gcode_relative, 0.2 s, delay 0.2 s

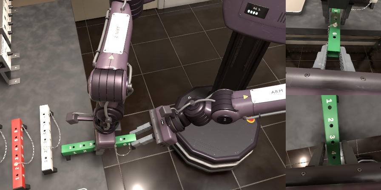R 643 -334 887, 14 -21 -97, -83 -56 0, 35. L 580 -243 888, 49 -71 -50, -82 -57 0, 24. Camera 906 -80 1639, -53 -23 -82, -40 92 1

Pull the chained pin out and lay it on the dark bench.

T1 G91 G1 X-0.6 Y0.7 Z18.3 A0.2 B-0.2 C1.3 S34.5
T2 G91 G1 X0.0 Y0.0 Z0.0 A0.0 B0.0 C0.0 S0.1
